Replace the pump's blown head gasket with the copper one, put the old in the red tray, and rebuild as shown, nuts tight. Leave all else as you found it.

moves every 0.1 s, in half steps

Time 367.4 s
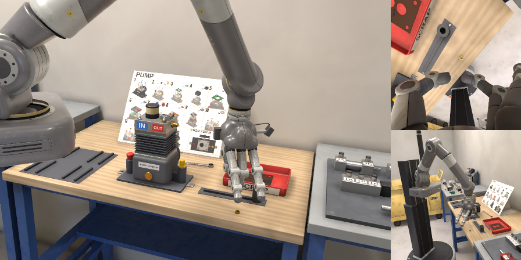C519 R530624494499600500521500402021t500477658i530624657m500521661r470624657e480475458

R524572473501514499500
R512562487499512499500
R506548497499508499500
R500532500500506497500
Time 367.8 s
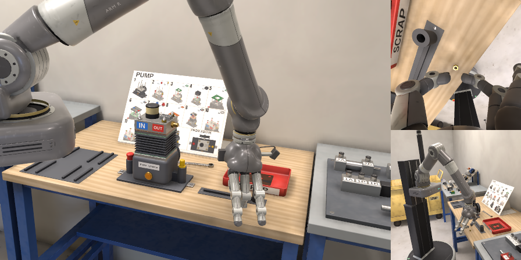C519 R533636491499600500513500401021t500477658i530624657m500521661r470624657e487485459

R499518499
R500510500
R501506501
R500502500
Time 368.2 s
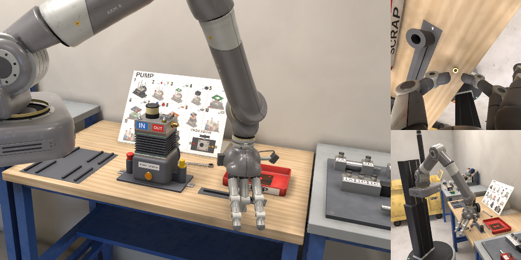C519 R533639491500600500512500401021t500477658i530624657m500521661r470624657e488487460

hold
hold
hold
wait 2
R503514503500502500500
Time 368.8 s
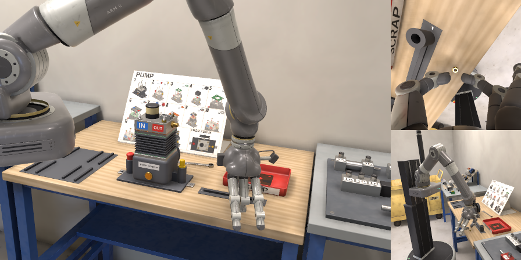C519 R532638491500600500512500401021t500477658i530624657m500521661r470624657e488487460

R506528503500504500500
R503528500
R500518500
R500508500
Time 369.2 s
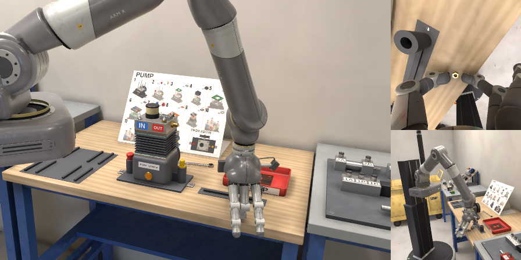C519 R533644492500600500511500401021t500477658i530624657m500521661r470624657e490491461

hold
hold
hold
Rt500505500m500494499
hold
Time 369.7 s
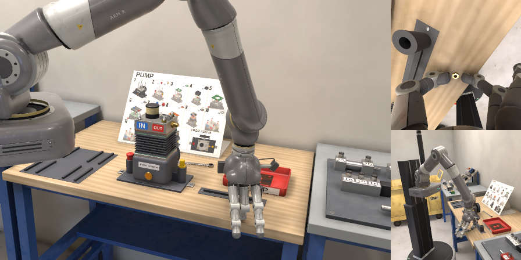C519 R533644492500600500511500401019t500478658i530624657m500520660r470624657e490491462

hold
Rt500503500m500495500
Rt500503500m500496500
Rt500503500m500495500
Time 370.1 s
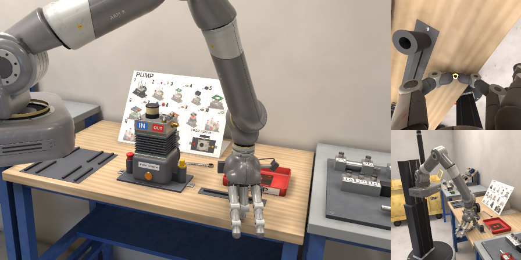C519 R533644492500600500511500401008t500482658i530624657m500513660r470624657e490491462

Rt500504500m500495500
Rt500500499m500499499
Rt500502498i500497503m500497497r500497503
Ri500495504m500496497r500493506
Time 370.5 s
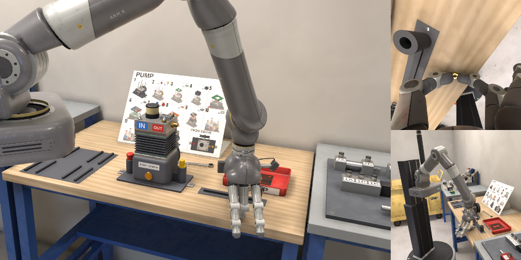C519 R533644492500600500511500401006t500483658i530624658m500512660r470624657e490491462

R500492500t500504498i500493506m500494497r500493506
R500478500i500492506r500492506
R500460500500488500500i500492506m500493497r500492506
R500442500500466500500t500505498i500492505m500492497r500492506e482466467
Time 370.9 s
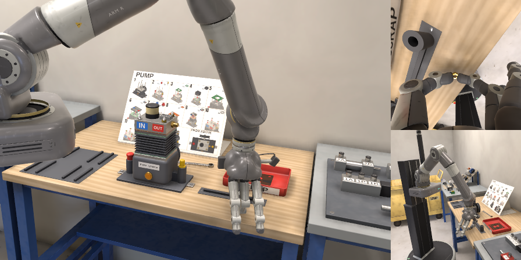C519 R533639492500600500514500401006t500483658i530614665m500512660r470614665e488488460

R497432500499448501500i500492505r500492505
R497430500499442501500t500505497i500492505r500492505
R489434506501440501500i500492505r500493504
R478440512501440501500i500492505r500493504
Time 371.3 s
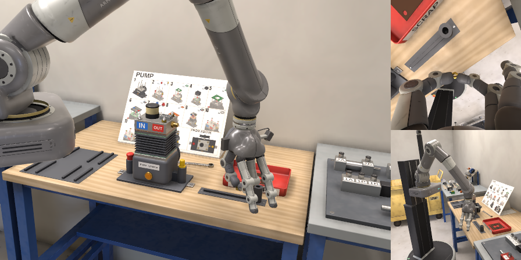C519 R532624492500600500555500416006t500483658i530605671m500512660r470605672e483479453

R471444517500440500500i500492504r500494503
R463450523499440501500i500492504r500495502
R457454526500438503500e475472483
R453456528501440501500r500496502e475474483
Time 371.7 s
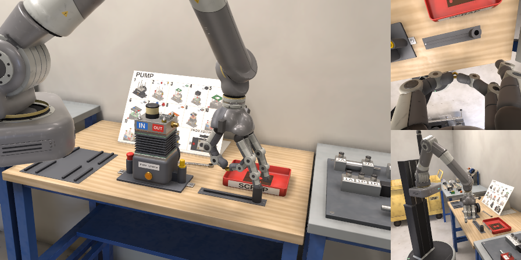C519 R524612497500600500587500451005t500483658i530596676m500512660r470598675e476471450

R452456526500440500500e473474488
R449458529499440501500
R449458532500440503500
R448458531500440503500
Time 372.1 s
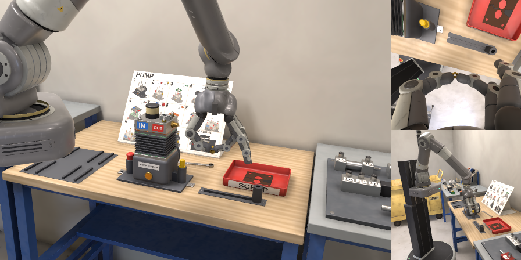C519 R513603504500600500600500496005t500483658i530595676m500512660r470595676e469465448

R448458531501440501500
R448460531501440501500
R449460529499440501500e476482491
R449458529499440501500e477484493
